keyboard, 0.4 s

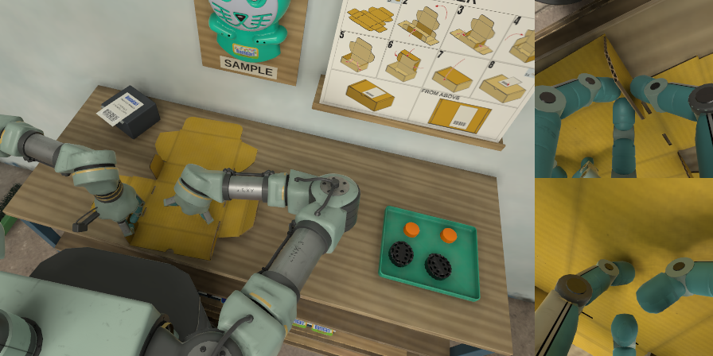R -164 867 479, -20 92 34, -34 26 -90, 10, tips 0 1 145, 16 10 108, -16 10 108. L -306 828 397, 0 100 0, -98 0 17, 8, tips 0 15 144, 10 -6 143, -9 -5 144. Base. Camera 884, 3 84 54, 100 -4 0

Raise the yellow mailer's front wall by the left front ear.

R> z9 thumb 0 0 1 L> z7 middle 4 3 0
